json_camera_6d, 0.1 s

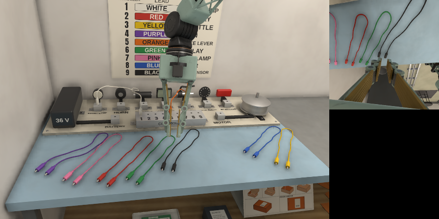R 31 67 789, -7 100 3, 100 7 -6, 20. Base. Camera 1414, 6 -87 -49
{"arm": {"position": [0.031, 0.067, 0.789], "rotation": [0.063, -0.030, 0.998, 0.996, 0.068, -0.061], "gripper": 0.020}, "base": [0.000, 0.000, 0.000]}

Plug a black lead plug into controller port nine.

{"arm": {"position": [0.033, 0.085, 0.789], "rotation": [0.064, 0.128, 0.990, 0.993, 0.088, -0.075], "gripper": 0.020}, "base": [0.000, 0.000, 0.000]}
